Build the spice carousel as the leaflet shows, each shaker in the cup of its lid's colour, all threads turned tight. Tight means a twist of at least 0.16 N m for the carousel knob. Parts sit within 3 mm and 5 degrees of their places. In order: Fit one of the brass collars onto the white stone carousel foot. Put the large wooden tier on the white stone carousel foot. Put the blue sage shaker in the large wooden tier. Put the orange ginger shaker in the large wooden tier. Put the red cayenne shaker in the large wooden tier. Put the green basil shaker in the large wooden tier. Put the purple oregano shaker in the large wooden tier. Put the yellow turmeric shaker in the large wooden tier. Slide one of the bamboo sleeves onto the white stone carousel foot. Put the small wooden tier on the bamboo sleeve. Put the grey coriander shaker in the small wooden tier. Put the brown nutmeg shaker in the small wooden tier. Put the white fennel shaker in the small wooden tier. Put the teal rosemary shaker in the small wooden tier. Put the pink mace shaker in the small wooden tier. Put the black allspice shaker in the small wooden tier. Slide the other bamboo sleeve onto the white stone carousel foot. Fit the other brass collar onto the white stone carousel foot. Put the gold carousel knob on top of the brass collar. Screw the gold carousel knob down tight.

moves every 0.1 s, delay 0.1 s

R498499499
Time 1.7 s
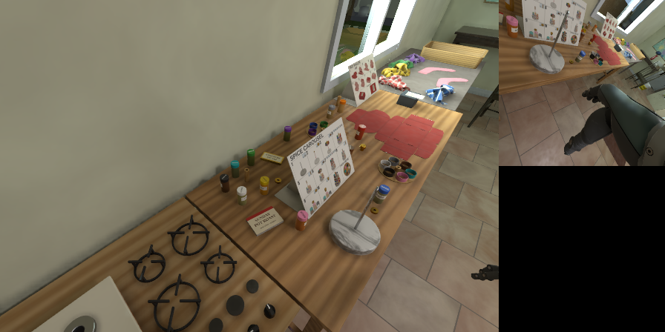C542 R642651297499600499516501599096t515488623i521606624m504606625r487607622l472604602e620534233 E509542

Rm500498500
Ri498500500m500481499r500489501l500498501
Ri496500500m500456485r500458494l502476507
R498499498i495500500m502445462r502437467l506446496
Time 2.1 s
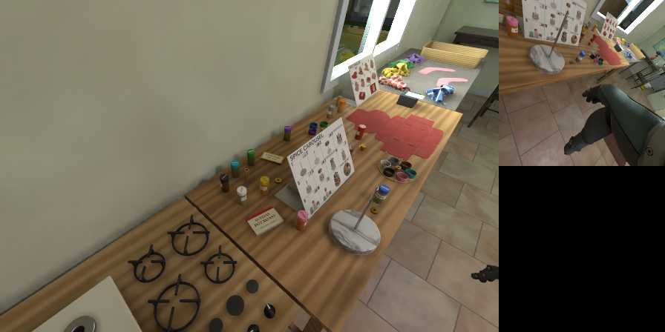C542 R642651297499600499516501599096t515488623i520606624m504593625r487599622l472602603e620534233 E509542

Rm502460456r503450448l507439468
Ri498500500l505462455
Rl501489465
Rm500499494l500500486
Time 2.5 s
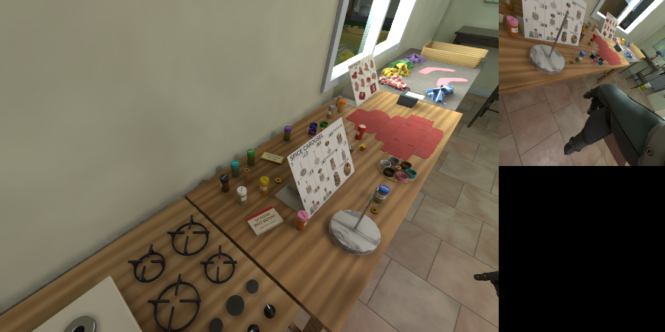C542 R642651297499600499516501599071t515488623i516605624m506544580r490540572l479537570e620534233 E509542

Ri500499500m500500495r500501495l500501494
R496495499t500506501i500494501
R492489499501500500500t500511501i500489501
R484488501t500512501i500486501r500500499
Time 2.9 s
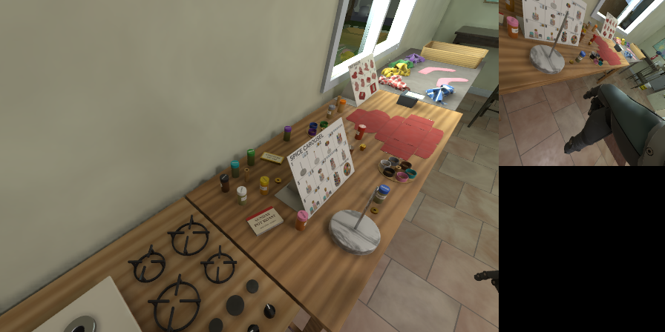C542 R641650297499600499516501599066t515491624i516601625m506544574r490540567l478539560e620533233 E509542

R475494501501500499500t500513500i500486500
R469500502t500512500i500487500e506528458
R466502503t500513500i500488500
R467500504t500506500i500495500
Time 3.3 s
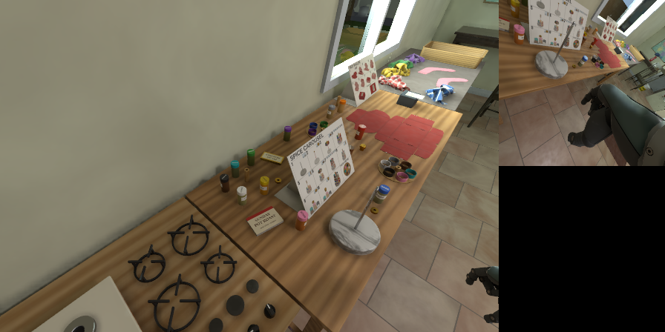C542 R631648299500600500516500599041t515507624i516583625m506544574r490540566l478539560e622538220 E509542

R473500504t500504500i500496500
R483500503t500503500
R492500501
Rt500501500i500498500
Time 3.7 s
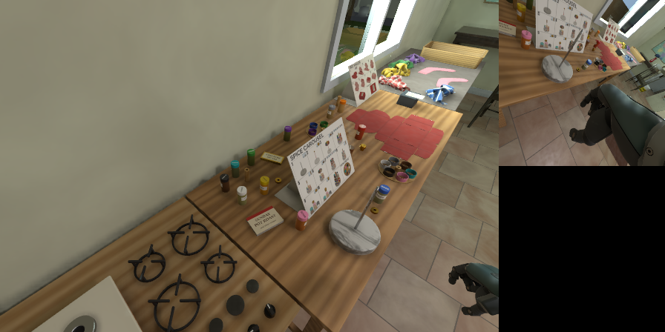C542 R622648301500600500516500599032t515514624i516578625m506544574r490540566l478539560e622545214 E509542

R498499498t500508499i500490499m500500498r500500498l500501498
Rt500501500i500499500m501500500r500500499l501500500
Rt500501500i500503500m500500501r500500501
Rr500500501l500500501
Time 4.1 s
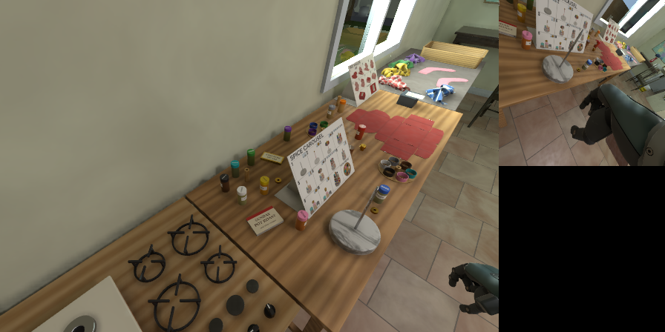C542 R622648301500600500516500599026t515518624i516573625m506543573r490540565l479539559e622545215 E509542

Rt500499500 B500498501
Ri499501500 B500496503
B500494504
B500493505
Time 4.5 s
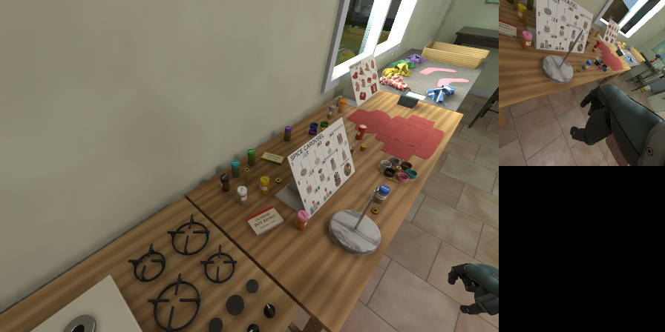C542 R622648301500600500516500599029t515516624i515577625m506544574r490540566l478539560e622545214 E509542

B500492506
B500490507
B500488508
B500487509
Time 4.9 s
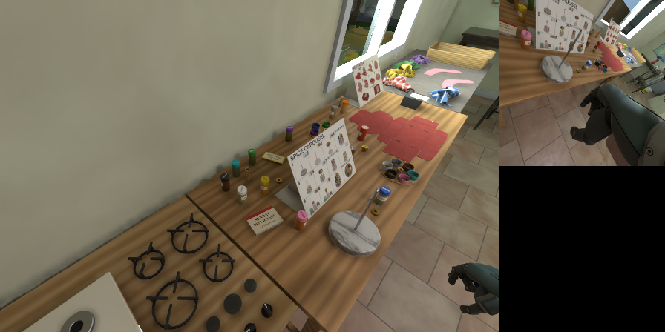C542 R622648300500600500516500599029t515516624i515578625m506544574r490540566l478539560e622545214 E509542

B500486510
B501484511
B501482512
B501481513
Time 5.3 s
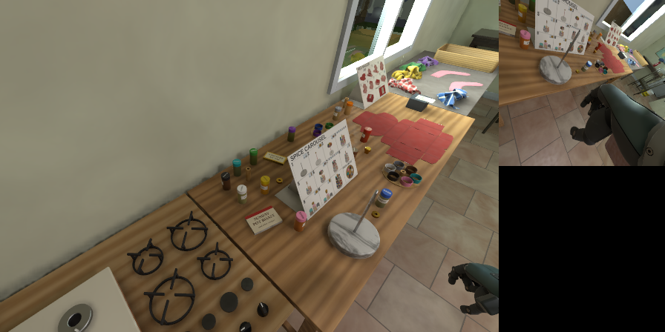C542 R622648301500600500516500599029t515516624i515578625m506544574r490540566l478539560e621545214 E509542

B500480514
B500478515
B500477516
B501475517
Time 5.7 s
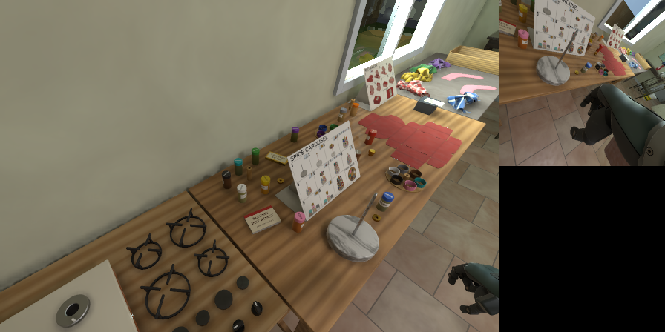C542 R622648300500600500516500599029t515516624i515578625m506544574r490540566l478539560e621545214 E509542

B501474518
B501473519
B501472520
B501470521
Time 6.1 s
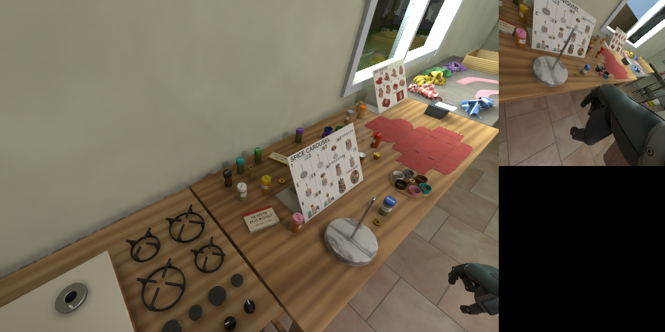C542 R622648301500600500516500599029t515516624i515578625m506544574r490540566l478539560e621545214 E509542

B500468522
B500467522
B501466523
B501465524
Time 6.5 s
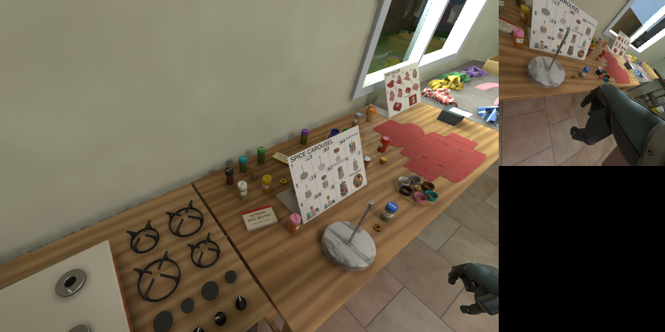C542 R622648301500600500516500599029t515516624i515578625m506544574r490540566l478539560e620545214 E509542

B501464525
B501463526
B502462526
B501461527
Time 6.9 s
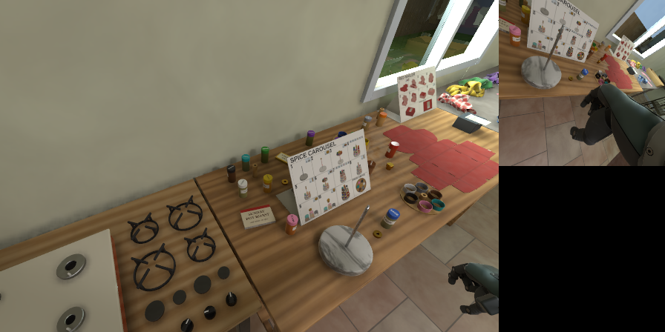C542 R622648301500600500516500599029t515516624i515578625m506544574r490540566l478539560e620545214 E509542

B501460528
B501459529
B502458529
B502457529
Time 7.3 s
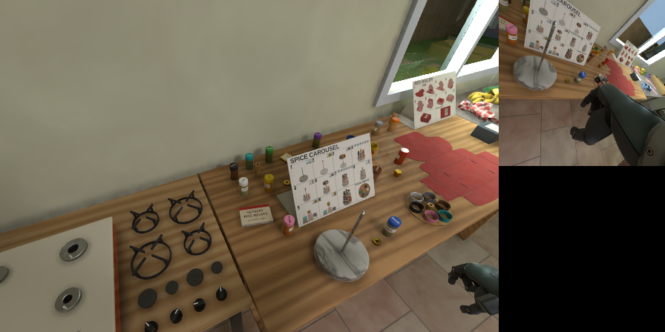C542 R622648301500600500516500599029t515516624i515578625m506544574r490540566l478539560e620545214 E509542

B501456530
B501455531
B502455532
B502454532
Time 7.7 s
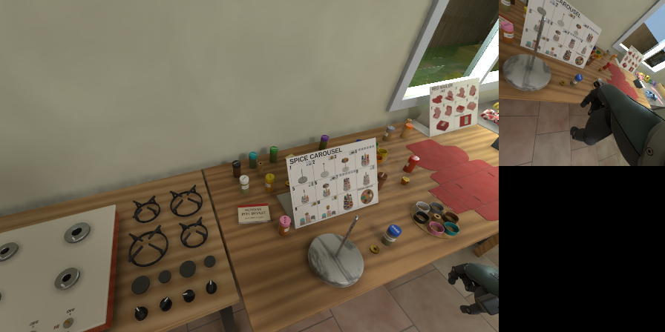C542 R622648301500600500516500599029t515516624i515578625m506544574r490540566l478539560e620545214 E509542

B502453533
B502452533
B502452533
B502452533
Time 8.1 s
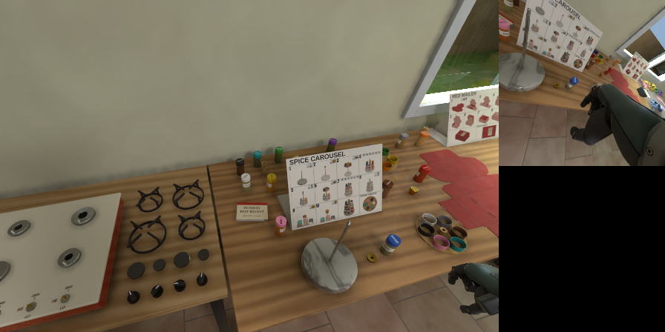C542 R622648301500600500516500599029t515516624i515578625m506544574r490540566l478539560e620545214 E509542

B502451534
B502450534
B502450535
B502450535
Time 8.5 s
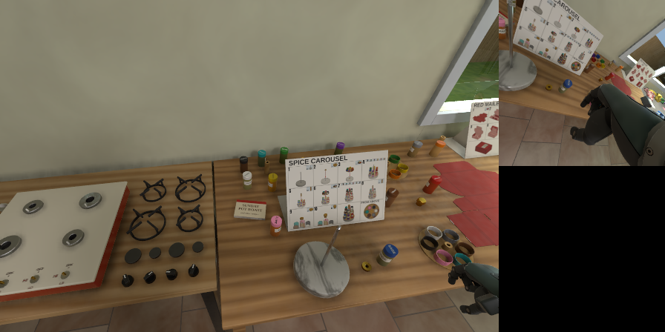C542 R622648301500600500516500599029t515516624i515578625m506544574r490540566l478539560e620545213 E509542

B502450535
B502449535
B502449535
B502449535
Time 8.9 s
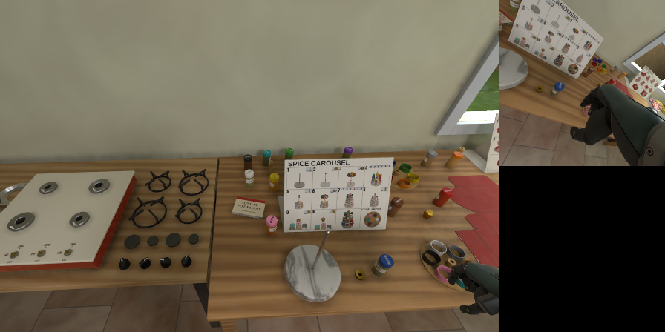C542 R622648301500600500516500599029t515516624i515578625m506544574r490540566l478539560e620545213 E509542

B502449535
B502449536
B502449536
B502449536
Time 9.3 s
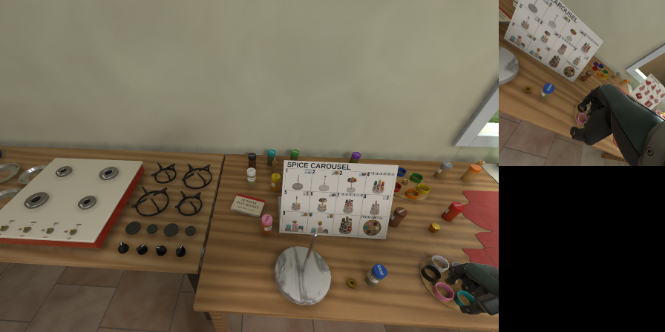C542 R622648301500600500516500599029t515516624i515578625m506544574r490540566l478539560e619545213 E509542

B502448535
B502448535
B502449535
B502450535
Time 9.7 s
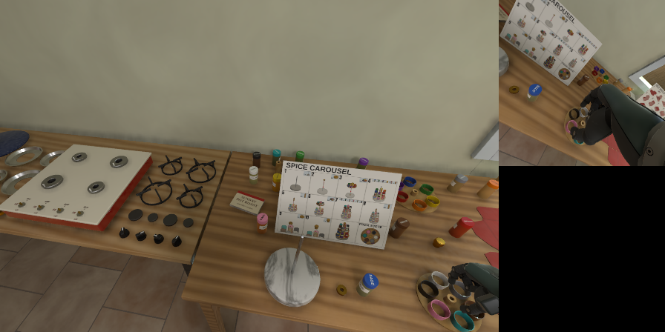C542 R622648301500600500516500599029t515516624i515578625m506544574r490540566l478539560e619545213 E509542

B502450535
B502450535
B502450535
B502451534
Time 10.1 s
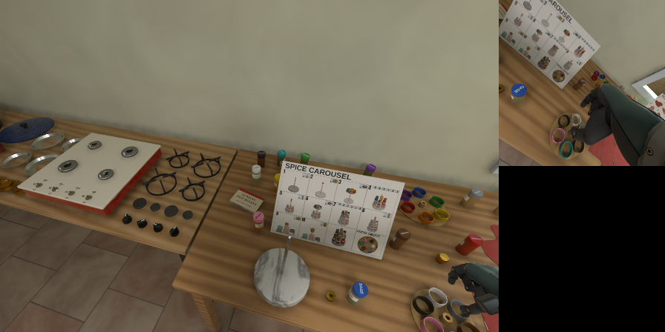C542 R622648301500600500516500599029t515516624i515578625m506544574r490540566l478539560e620545213 E509542

B501451534
B501452533
B502452533
B502453533
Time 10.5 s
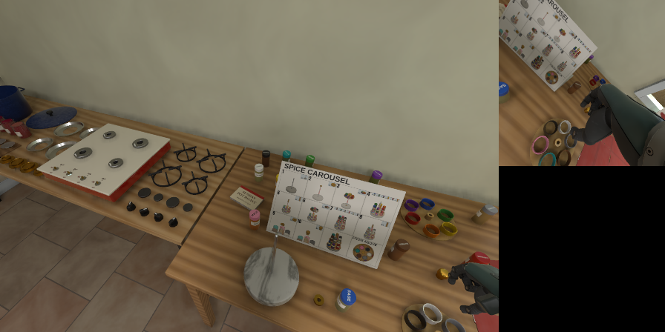C542 R622648301500600500516500599029t515516624i515578625m506544574r490540566l478539560e620545214 E509542

B502453533
B502454532
B502455531
B501456530
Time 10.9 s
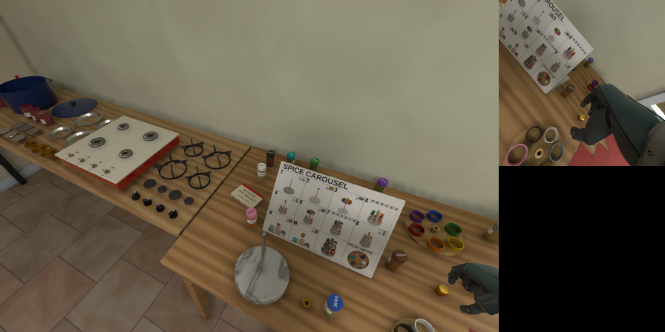C542 R622648301500600500516500599029t515516624i515578625m506544574r490540566l478539560e620545214 E509542

B501457530
B501457530
B502458529
B502459528
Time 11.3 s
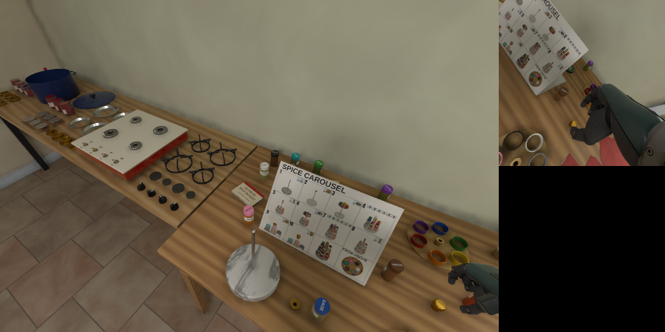C542 R622648301500600500516500599029t515516624i515578625m506544574r490540566l478539560e620545214 E509542

B501460527
B501461527
B501462526
B501463525
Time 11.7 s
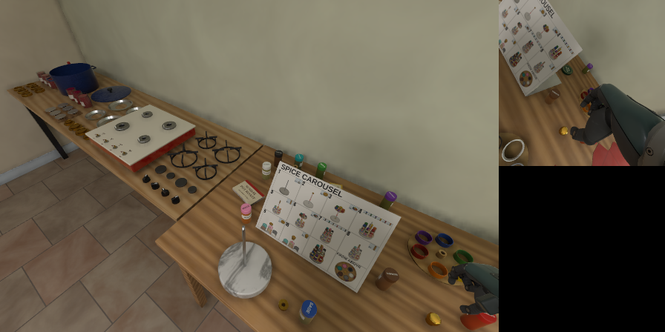C542 R622648301500600500516500599029t515516624i515578625m506544574r490540566l478539560e620545214 E509542

B501465525
B501466524
B501467523
B501468522
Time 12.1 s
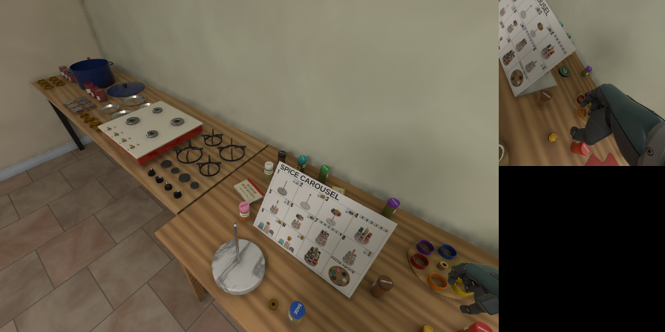C542 R622648301500600500516500599029t515516624i515578625m506544574r490540566l478539560e620545214 E509542

B501469522
B501470521
B500472520
B500473518
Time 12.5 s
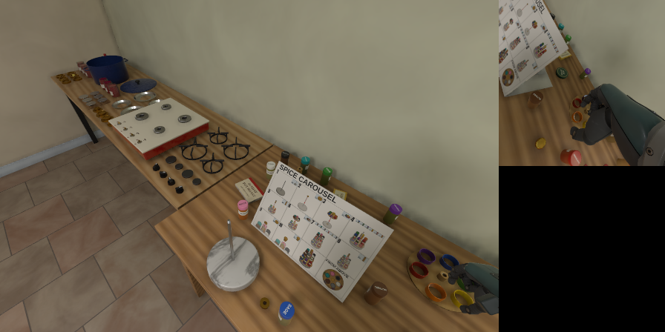C542 R622648301500600500516500599029t515516624i515578625m506544574r490540566l478539560e620545214 E509542

B500475517
B501476517
B501477516
B501478515
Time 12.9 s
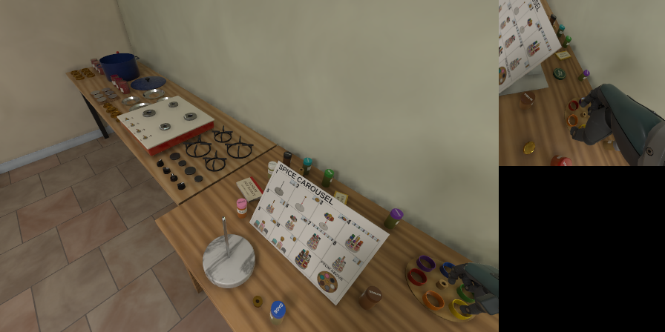C542 R622648301500600500516500599029t515516624i515578625m506544574r490540566l478539560e621545214 E509542

B500480514
B500482513
B500483511
B500485510
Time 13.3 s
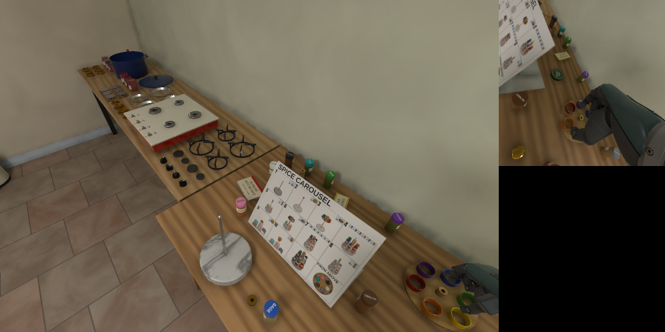C542 R622648301500600500516500599029t515516624i515578625m506544574r490540566l478539560e621545214 E509542

B500486510
B501488509
B501489508
B500491506
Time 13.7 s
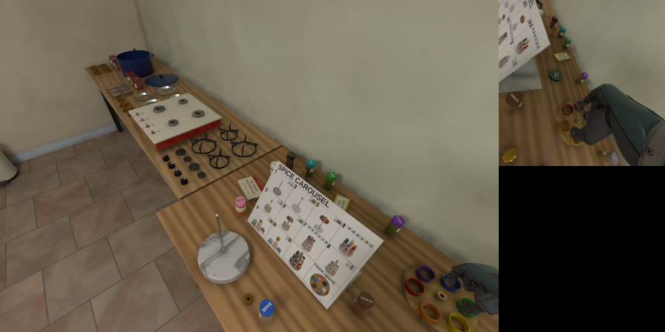C542 R622648301500600500516500599029t515516624i515578625m506544574r490540566l478539560e621545214 E509542

B500492505
B500494504
B500495503
B500497502
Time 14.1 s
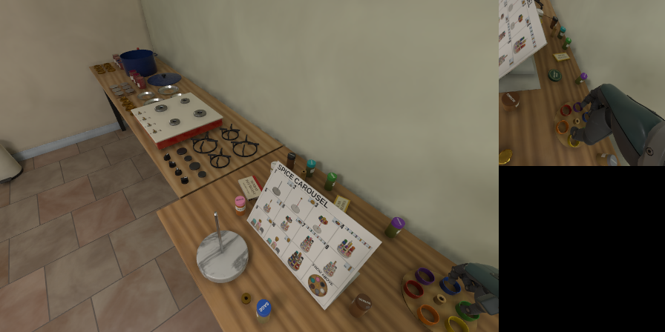C542 R622648301500600500516500599029t515516624i515578625m506544574r490540566l478539560e622545214 E509542

hold
hold
hold
R498500499
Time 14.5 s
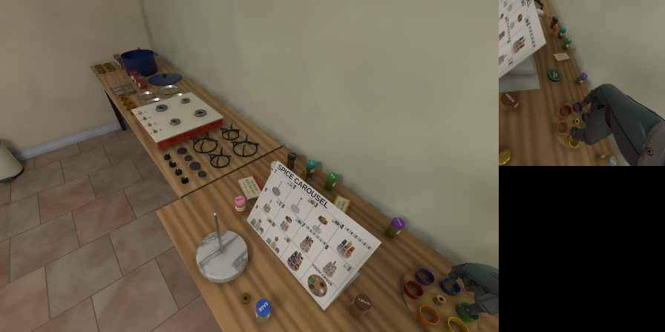C542 R622648301500600500516500599029t515516624i515578625m506544574r490540566l478539560e622545214 E509542

R499506499e500506500
R499514498e500514500
R498522498e500522500
R498525499e500525500
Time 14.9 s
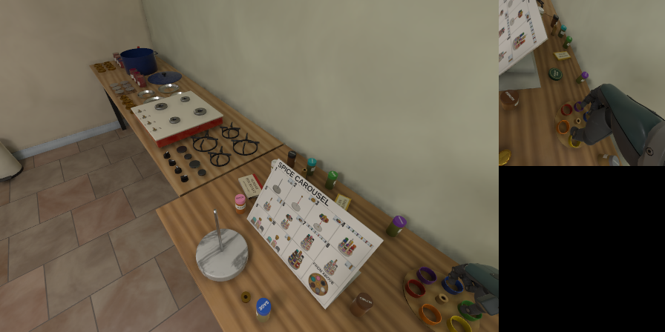C542 R622649300500600500516500599029t515516624i515578625m506544574r490540566l478539560e622544215 E509542

R498527499e500527500
R498524499e500525501
R498521499e500522500
R498515499e499517500
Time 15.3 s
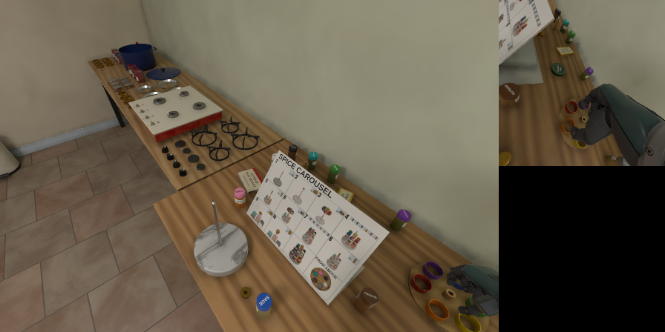C542 R622650301500600500516500599029t515516624i515578625m506544574r490540566l478539560e622546215 E509542

R498508499
hold
hold
R499500498
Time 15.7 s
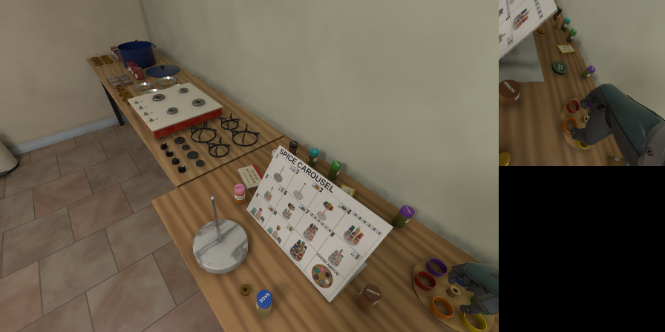C542 R622648301500600500516500599029t515516624i515578625m506544574r490540566l478539560e622545214 E509542

hold
E499500
R498500499 E486506
E458516
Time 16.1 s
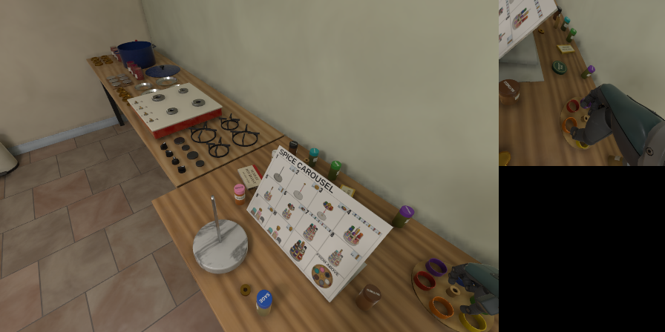C542 R622649301500600500516500599029t515516624i515578625m506544574r490540566l478539560e622545215 E509542

E424530
E396541
E384546
E392542
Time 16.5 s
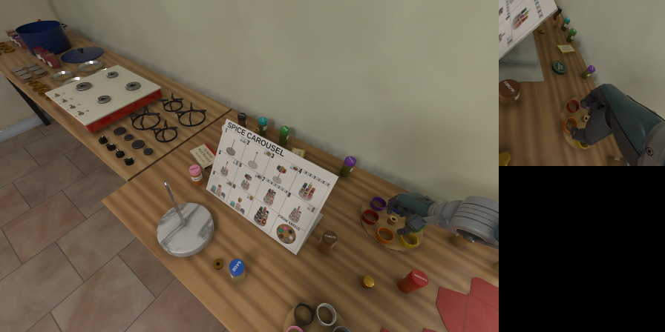C550 R594646337500600500484500599029t515516624i515578625m506544574r490540566l478539560e621543255 E491549

E419532
hold
hold
hold
